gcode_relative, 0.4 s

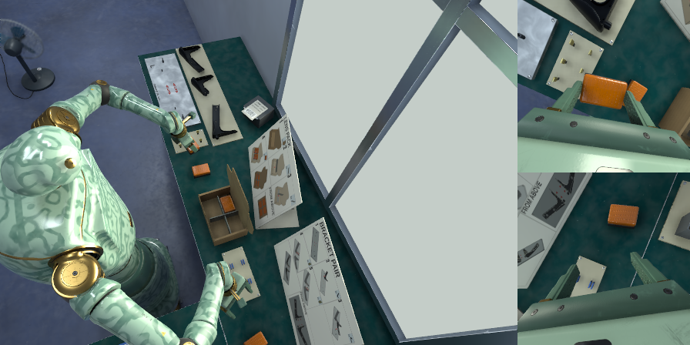R 423 -390 918, 26 -38 -89, -84 -54 -1, 93. L 451 321 917, 30 8 -95, 25 -97 0, 75. Base. Camera 309 -537 2177, 26 42 -87, 92 -38 9

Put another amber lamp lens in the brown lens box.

T1 G91 G1 X6.4 Y-89.1 Z-28.7 A0.2 B0.2 C-20.9 S96.4
T2 G91 G1 X5.5 Y-93.4 Z0.1 A-0.1 B-0.1 C-4.5 S73.0
